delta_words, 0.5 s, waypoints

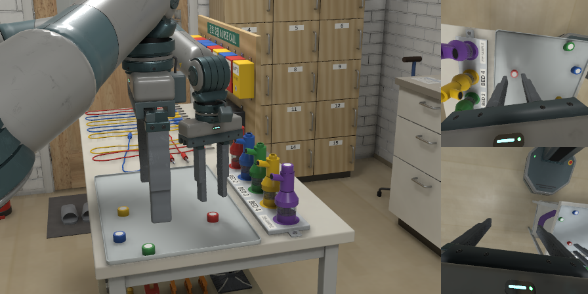R -92 289 693, 0 100 0, -23 0 97, 128. L -24 470 1114, 0 100 0, -87 0 -50, 39. Base. Camera 540, 0 31 95, 100 1 0

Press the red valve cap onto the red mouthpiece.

R right 0 L down 48 tipaway 0 B500500500
